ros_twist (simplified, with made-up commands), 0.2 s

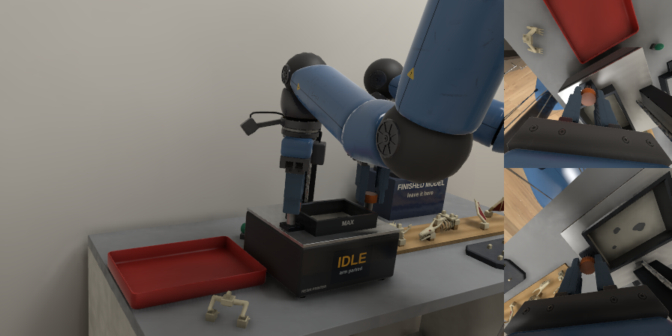R 451 -100 150, -1 -1 -100, 55 84 -1, 26. L 479 77 151, 0 0 -100, 65 -76 0, 26. Base. Camera -119 660 420, 75 -61 -24, -61 -79 7

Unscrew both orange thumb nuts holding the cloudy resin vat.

right_twist: {linear: {x: 0.000, y: 0.000, z: 0.000}, angular: {x: 0.03, y: -0.01, z: 2.06}}
right_gripper: {position: 0.000}
left_twist: {linear: {x: 0.000, y: 0.004, z: 0.001}, angular: {x: 0.00, y: 0.00, z: 2.06}}
left_gripper: {position: 0.000}
cmd_vel: {linear: {x: 0.000, y: 0.000}, angular: {z: 0.00}}
